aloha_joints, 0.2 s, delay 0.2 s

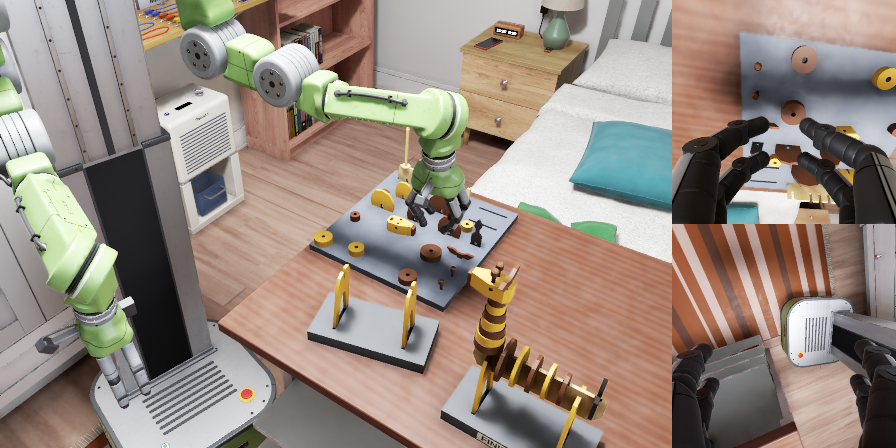R joints 3 -32 86 34 136 126 -47, 396 -193 89, -23 0 -97, -97 1 23, 126, tips 18 -74 147, 18 74 147, -18 74 147, -18 -74 147. L joints 19 5 66 25 28 -119 40, 529 428 145, -7 17 -98, -94 -34 1, 27, tips 18 21 147, 18 -22 147, -18 -21 147, -18 21 147. Torso joints 821. Base. Camera 1124 -289 855, -62 48 -62, 63 77 -3
[0.333, 0.083, 1.157, 0.443, 0.494, -2.078, 0.696, 0.21, 0.018, 0.021, 0.147, 0.018, -0.022, 0.147, -0.018, -0.021, 0.147, -0.018, 0.021, 0.147, 0.058, -0.558, 1.502, 0.588, 2.378, 2.196, -0.827, 1.00, 0.018, -0.074, 0.147, 0.018, 0.074, 0.147, -0.018, 0.074, 0.147, -0.018, -0.074, 0.147, 0.821, 0.000, 0.000, 0.000]

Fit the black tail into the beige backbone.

[0.509, 0.333, 0.888, 0.394, 0.417, -1.902, 0.378, 0.21, 0.018, 0.021, 0.147, 0.018, -0.022, 0.147, -0.018, -0.021, 0.147, -0.018, 0.021, 0.147, 0.059, -0.558, 1.502, 0.587, 2.378, 2.196, -0.828, 1.00, 0.018, -0.074, 0.147, 0.018, 0.074, 0.147, -0.018, 0.074, 0.147, -0.018, -0.073, 0.147, 0.821, 0.000, 0.000, 0.000]
